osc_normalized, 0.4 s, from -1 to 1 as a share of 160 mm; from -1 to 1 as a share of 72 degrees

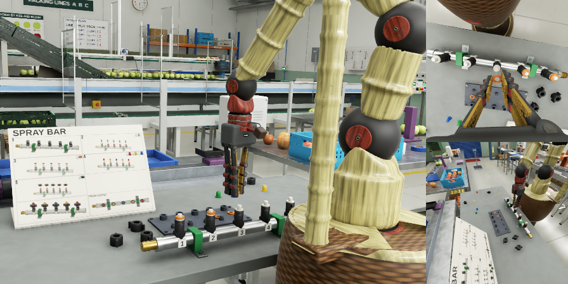R 361 120 1001, 0 0 -100, -20 98 0, 21. Base. Camera -601 763 1337, 85 -50 -18, -50 -87 4

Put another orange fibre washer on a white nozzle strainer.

[-0.002, -0.001, -0.021, 0.000, 0.000, 0.000, 0.75, 0.000, 0.000, 0.000]
